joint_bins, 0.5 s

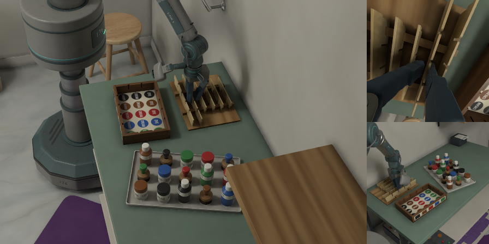R joints 22 62 76 -1 41 -143, 640 -249 34, 0 -1 -100, -85 -52 1, 10. Torso joints 277. Base. Camera 953 -1712 1432, -16 68 -72, 96 26 4

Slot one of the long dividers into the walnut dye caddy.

128 128 127 128 129 128 1 128 128 128 128
